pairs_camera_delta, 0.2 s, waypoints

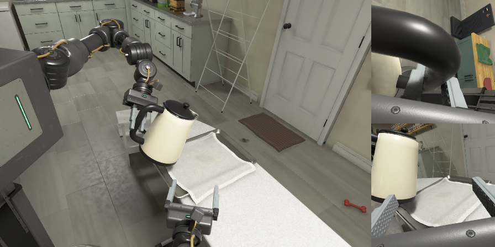R 26 183 679, 17 -60 79, 99 12 -12, 108. L -164 12 806, -8 94 -32, -82 -24 -51, 23. Camera 1596, 3 -81 -58

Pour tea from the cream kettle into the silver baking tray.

R: position x=-1 y=+0 z=-1 rotation rx=+0.0 ry=+0.0 rz=+0.0 | L: position x=+0 y=-3 z=-1 rotation rx=+0.4 ry=+1.0 rz=-1.4 grip=-10
